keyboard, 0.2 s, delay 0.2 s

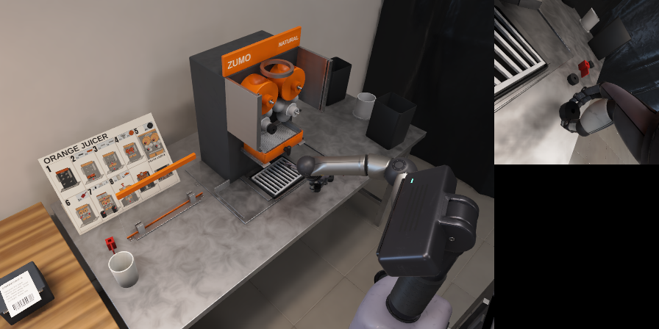R 263 997 961, 1 100 0, 75 0 66, 27, tips 12 19 104, 20 58 106, 5 59 105, -9 36 48. Base. Camera 1775, 0 68 74, 100 0 0

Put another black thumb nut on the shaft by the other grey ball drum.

> a4 r8 w8 i5 q5 l5 x15
